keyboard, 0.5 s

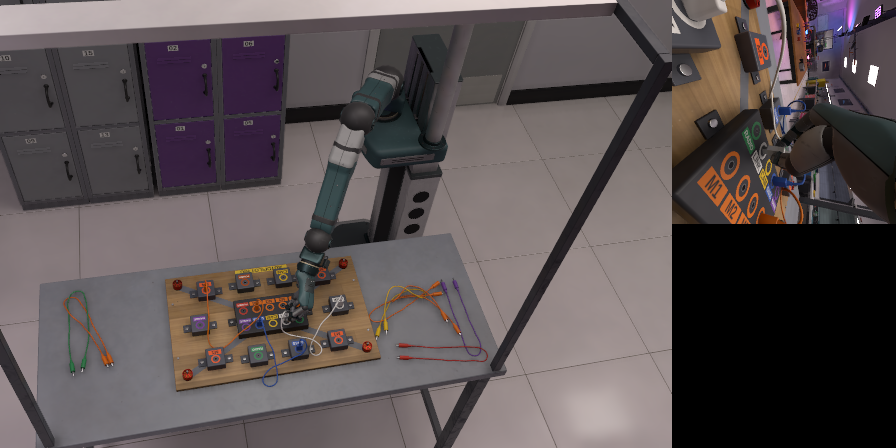R 35 1779 1114, -58 78 -25, 30 -9 -95, 0, tips 16 38 123, 17 56 124, 7 45 62. Base. Camera 1846, 8 77 63, 100 -10 0

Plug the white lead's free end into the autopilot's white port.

> d2 f2 w1
